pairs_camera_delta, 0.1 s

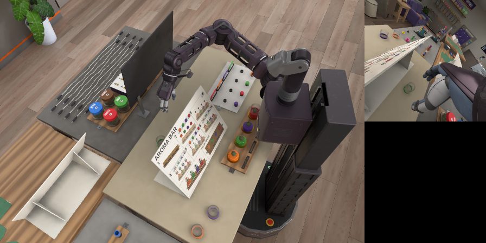R -56 -78 1200, 9 55 83, -48 75 -45, 60, tips 13 3 104, 20 75 105, 5 75 105, -9 34 55, -18 32 50. Base. Camera 1201, -8 -54 -83

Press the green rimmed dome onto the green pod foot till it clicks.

position x=-24 y=+36 z=+38 rotation rx=+0.1 ry=-0.2 rz=+0.2 grip=+1 thumb thumb_x=+0 thumb_y=+0 thumb_z=+0 index index_x=+0 index_y=+0 index_z=+0 ring ring_x=+0 ring_y=+0 ring_z=+0 little little_x=+0 little_y=+0 little_z=+0 | base forward=+0 left=+0 turn_left=+0.0
